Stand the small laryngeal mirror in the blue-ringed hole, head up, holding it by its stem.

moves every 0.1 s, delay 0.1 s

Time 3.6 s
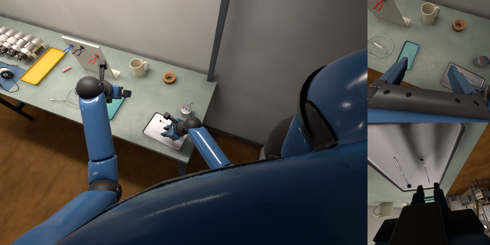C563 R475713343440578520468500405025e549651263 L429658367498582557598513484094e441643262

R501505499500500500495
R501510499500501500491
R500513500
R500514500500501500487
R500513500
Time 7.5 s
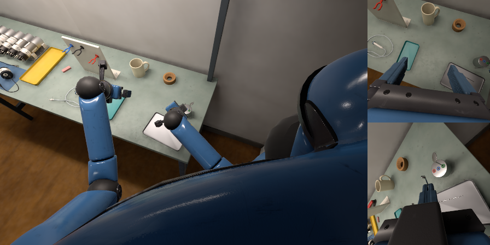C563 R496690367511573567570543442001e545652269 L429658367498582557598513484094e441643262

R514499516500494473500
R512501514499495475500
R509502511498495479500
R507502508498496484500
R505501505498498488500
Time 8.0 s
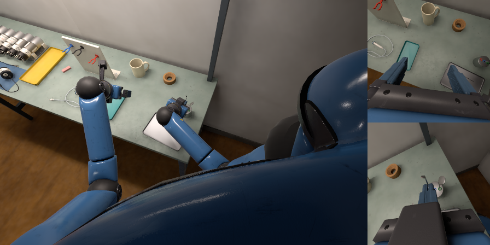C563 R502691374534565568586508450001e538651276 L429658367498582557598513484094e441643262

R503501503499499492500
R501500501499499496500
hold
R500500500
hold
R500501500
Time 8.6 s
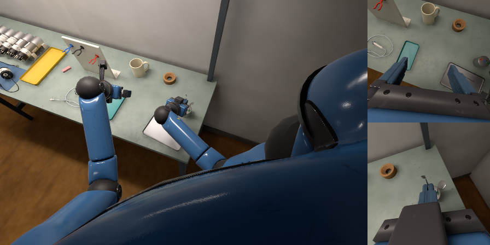C563 R503691375538563568587500451001e537651278 L429658367498582557598513484094e441643262

R500503499
R501504499
R501506499
R500507500
R500507500
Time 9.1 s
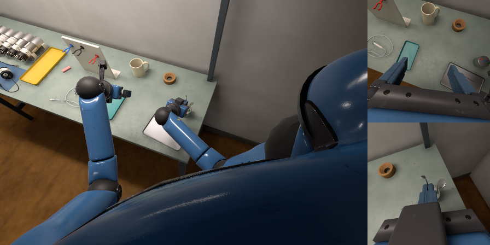C563 R503694375538563568587500451001e537651278 L429658367498582557598513484094e441643262

R500507500
R500510500
R500512500
R500514500
R500515500
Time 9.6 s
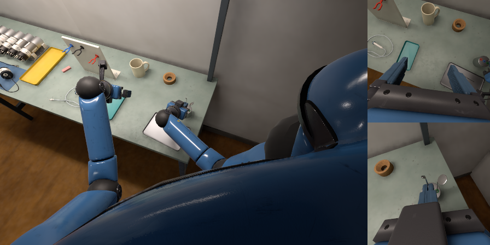C563 R503700375538563568587500451001e536651279 L429658367498582557598513484094e441643262

R500514500
R500511500
R500509500
R500507500
hold
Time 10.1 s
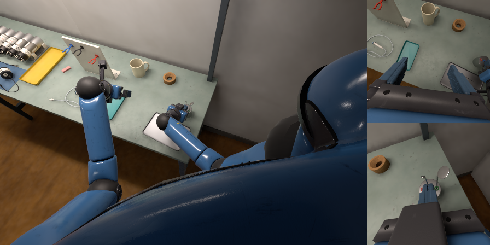C563 R503706375538563568587500451001e535651279 L429658367498582557598513484094e441643262

R500501499
hold
hold
R500501500500500500510
R500501500500500500508
hold
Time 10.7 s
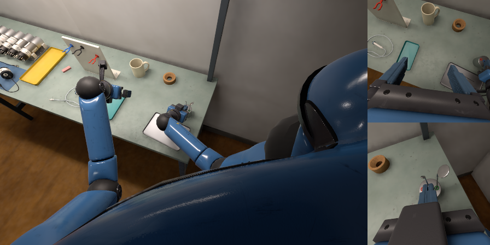C563 R503706375538563568587500451001e535651280 L429658367498582557598513484094e441643262

hold
R500499499
R498495495
R495491491
R491485484
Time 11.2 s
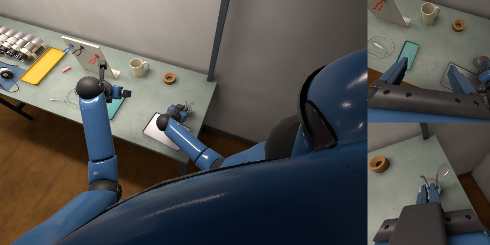C563 R503705373538563568587500451009e536651278 L429658367498582557598513484094e441643262

R488480478500500500517
R485475472
R483472469
R484474471
R487478476
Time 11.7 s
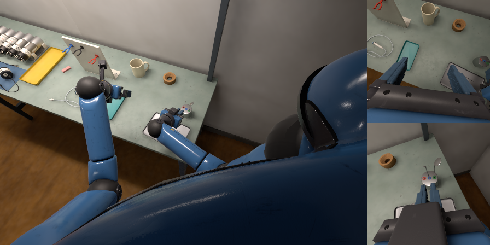C563 R495693360537563568588500452025e538651274 L429658367498582557598513484094e441643262

R490484483
R493489489
R497494494
hold
hold
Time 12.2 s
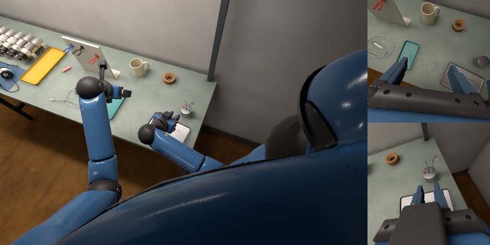C563 R491686353538563568587500452026e538651273 L429658367498582557598513484094e441643262

hold
hold
hold
hold
hold
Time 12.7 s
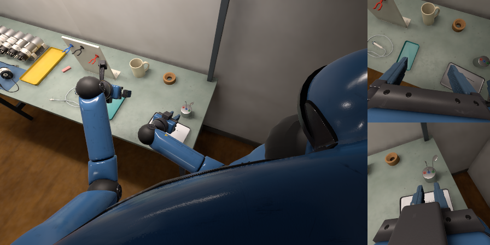C563 R491686353538563568587500451026e538651273 L429658367498582557598513484094e441643262

hold
hold
hold
hold
hold
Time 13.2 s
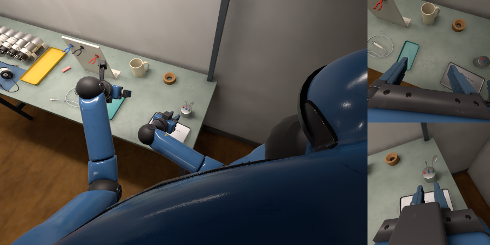C563 R491686353538563568587500451026e538651273 L429658367498582557598513484094e441643262

done
